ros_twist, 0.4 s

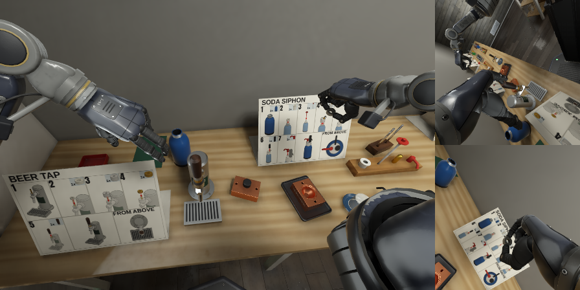R 421 -458 376, 27 -20 -94, 94 27 21, 8, tips 18 30 107, 18 62 108, 6 45 64, -10 42 58, -22 41 52. L 420 62 403, 19 -8 -98, 54 84 4, 96, tips 15 12 123, 23 -106 124, 6 -106 125, -10 -40 67, -21 -39 60. Base. Head -17 49. Camera 108 -25 726, 63 -20 -75, -30 -95 0

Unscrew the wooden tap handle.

right_twist: {linear: {x: 0.000, y: -0.001, z: 0.000}, angular: {x: 0.00, y: 0.00, z: 0.00}}
right_gripper: {position: 0.005}
right_thumb: {thumb_x: 0.000, thumb_y: 0.000, thumb_z: 0.000}
right_index: {index_x: 0.000, index_y: 0.000, index_z: 0.000}
right_middle: {middle_x: 0.000, middle_y: 0.000, middle_z: 0.000}
right_ring: {ring_x: 0.000, ring_y: 0.000, ring_z: 0.000}
right_little: {little_x: 0.000, little_y: 0.000, little_z: 0.000}
left_twist: {linear: {x: 0.000, y: 0.000, z: 0.000}, angular: {x: 0.00, y: 0.00, z: 0.00}}
left_gripper: {position: 0.096}
left_thumb: {thumb_x: 0.000, thumb_y: 0.000, thumb_z: 0.000}
left_index: {index_x: 0.000, index_y: 0.000, index_z: 0.000}
left_middle: {middle_x: 0.000, middle_y: 0.000, middle_z: 0.000}
left_ring: {ring_x: 0.000, ring_y: 0.000, ring_z: 0.000}
left_little: {little_x: 0.000, little_y: 0.000, little_z: 0.000}
cmd_vel: {linear: {x: -0.071, y: -0.041}, angular: {z: -0.402}}
head: {pan: 0.00, tilt: 0.00}
